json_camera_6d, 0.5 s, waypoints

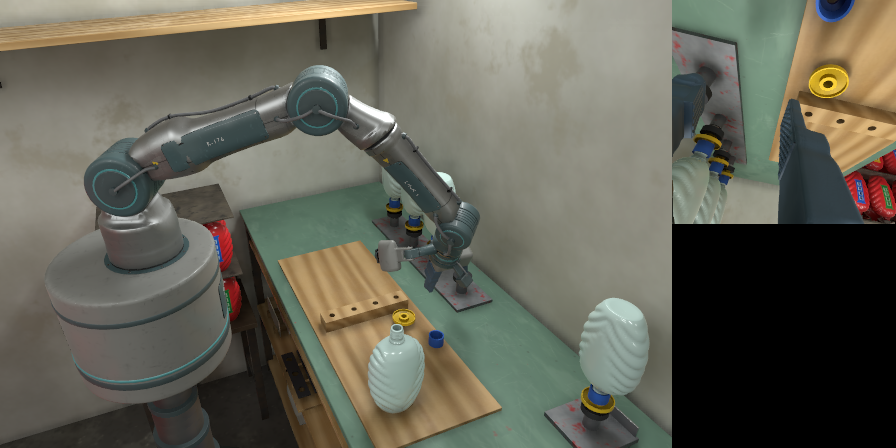R 232 146 1231, -6 57 82, -96 19 -20, 70. Base. Camera 867, -5 -87 -49
{"arm": {"position": [0.232, 0.146, 1.231], "rotation": [0.268, 0.797, -0.541, -0.962, 0.186, -0.202], "gripper": 0.070}, "base": [0.000, 0.000, 0.000]}

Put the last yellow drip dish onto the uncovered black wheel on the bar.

{"arm": {"position": [0.149, 0.217, 1.249], "rotation": [0.488, 0.734, -0.472, -0.856, 0.297, -0.424], "gripper": 0.070}, "base": [0.000, 0.000, 0.000]}
